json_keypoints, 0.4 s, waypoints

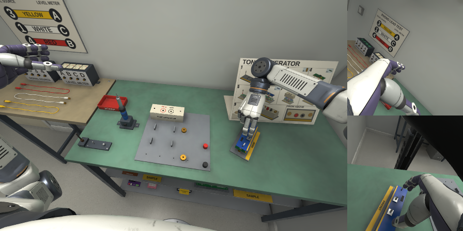R 520 -250 966, -11 -22 -97, -88 47 -1, 78, tips 15 -1 125, 23 92 126, 6 92 125, -10 41 66, -22 39 60. L 442 400 1247, 76 -56 -33, -61 -79 -6, 96, tips 15 12 123, 21 -106 124, 4 -106 125, -13 -107 122, -28 -104 102. Base. Camera 126 11 1446, 64 10 -76, 15 -99 0
{"right": {"points": [532.7, -223.0, 1082.6, 563.1, -272.8, 966.8, 476.5, -226.4, 965.8], "thumb": [15.2, -1.2, 124.7], "index": [23.4, 92.0, 126.1], "middle": [6.2, 92.1, 125.3], "ring": [-9.7, 40.6, 66.2], "little": [-21.6, 39.1, 59.5]}, "left": {"points": [351.1, 466.4, 1287.3, 407.3, 353.7, 1243.6, 477.7, 445.6, 1251.0], "thumb": [15.0, 12.0, 123.1], "index": [21.1, -105.6, 124.2], "middle": [4.0, -106.2, 125.3], "ring": [-12.6, -106.9, 121.5], "little": [-28.2, -104.4, 102.2]}, "base": [0.0, 0.0, 0.000]}

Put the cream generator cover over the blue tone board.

{"right": {"points": [549.2, -182.2, 1091.0, 558.9, -235.3, 975.1, 503.9, -166.0, 972.5], "thumb": [15.2, 3.9, 124.7], "index": [23.3, 90.4, 125.4], "middle": [6.2, 89.0, 125.3], "ring": [-9.7, 40.6, 66.3], "little": [-21.1, 39.0, 59.5]}, "left": {"points": [351.2, 466.9, 1287.1, 407.4, 354.2, 1243.4, 477.8, 446.1, 1250.8]}, "base": [0.0, 0.1, 0.000]}
